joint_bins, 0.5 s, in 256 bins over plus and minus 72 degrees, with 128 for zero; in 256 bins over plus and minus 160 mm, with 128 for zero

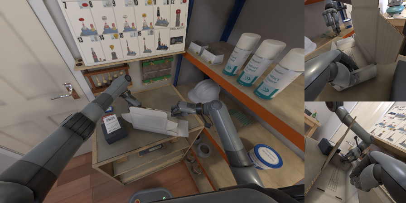R joints -3 25 6 116 84 -72 -56, 498 -185 124, 23 47 -85, 37 77 52, 0, tips 17 42 122, 24 52 125, 6 49 124, -13 40 61. L joints 59 13 -37 42 84 -99 -70, 564 54 66, -35 12 -93, 29 96 1, 10, tips 16 -45 122, 26 -70 124, 6 -73 124, -14 -43 56. Torso joints 778. Base. Head -7 47. Camera 130 -10 653, 68 -8 -73, -12 -99 0

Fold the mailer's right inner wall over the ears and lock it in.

128 127 128 127 129 129 127 1 128 126 128 128 129 129 128 128 128 128 129 129 130 126 128 123 128 128 125 0 129 128 128 128 128 128 128 129 128 128 128 128 128 128 128 128 128 128
